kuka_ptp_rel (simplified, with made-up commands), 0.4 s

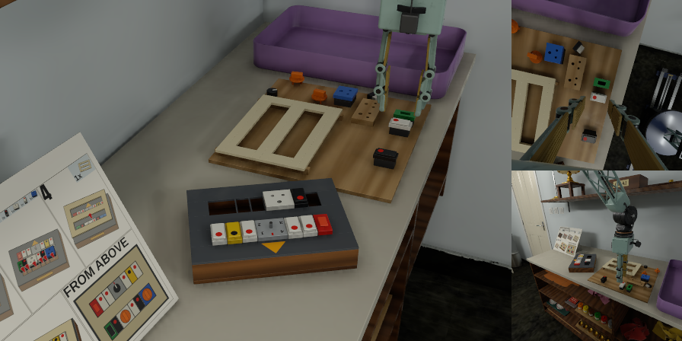R joints 21 53 87 1 41 61, 853 -318 93, 0 2 -100, -99 -11 0, 59. Torso joints 176. Base. Camera 614 936 758, 35 -75 -56, -91 -41 -1

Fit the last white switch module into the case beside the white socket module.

PTP_REL {A1 0.64, A2 0.93, A3 -0.24, A4 -0.40, A5 -0.65, A6 3.39}
